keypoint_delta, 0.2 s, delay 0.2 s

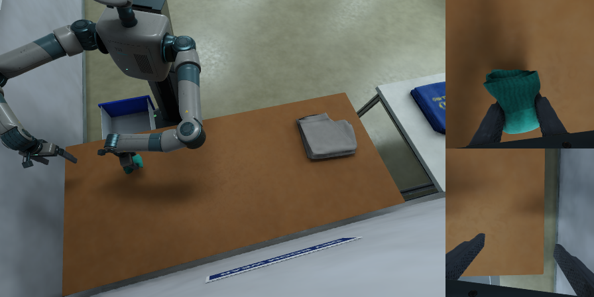R -758 1052 363, 0 100 0, -100 0 -7, 124. L -426 1131 382, 0 100 0, -34 1 94, 43. Base. Camera 2034, 3 92 39, 100 -4 0

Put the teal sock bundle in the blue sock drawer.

R500499501 L500500501502499495499499504 B486491500
